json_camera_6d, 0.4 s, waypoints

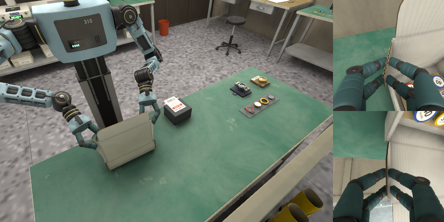R -280 133 696, 64 77 -4, 67 -53 52, 0, tips 19 -8 129, 19 6 128, -19 8 129, -19 -5 130. L -69 46 784, 18 96 -21, -98 15 -14, 0, tips 19 7 129, 19 -7 129, -19 -12 130, -19 1 128. Base. Camera 752, -1 -71 -70
{"right": {"position": [-0.280, 0.133, 0.696], "rotation": [-0.380, 0.359, 0.852, 0.672, -0.526, 0.521], "gripper": 0.000, "thumb": [0.019, -0.008, 0.129], "index": [0.019, 0.006, 0.128], "middle": [-0.019, 0.008, 0.129], "ring": [-0.019, -0.005, 0.130]}, "left": {"position": [-0.069, 0.046, 0.784], "rotation": [0.104, -0.234, -0.967, -0.978, 0.155, -0.142], "gripper": 0.000, "thumb": [0.019, 0.007, 0.129], "index": [0.019, -0.007, 0.129], "middle": [-0.019, -0.012, 0.130], "ring": [-0.019, 0.001, 0.128]}, "base": [0.000, 0.000, 0.000]}

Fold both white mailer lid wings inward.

{"right": {"position": [-0.282, 0.138, 0.693], "rotation": [-0.442, 0.418, 0.794, 0.509, -0.611, 0.606], "gripper": 0.000, "thumb": [0.019, -0.010, 0.130], "index": [0.019, 0.008, 0.128], "middle": [-0.019, 0.010, 0.129], "ring": [-0.019, -0.007, 0.130]}, "left": {"position": [-0.064, 0.047, 0.784], "rotation": [-0.002, -0.224, -0.974, -1.000, 0.015, -0.001], "gripper": 0.000, "thumb": [0.019, 0.009, 0.129], "index": [0.019, -0.009, 0.129], "middle": [-0.019, -0.014, 0.130], "ring": [-0.019, 0.003, 0.128]}, "base": [0.000, 0.000, 0.000]}
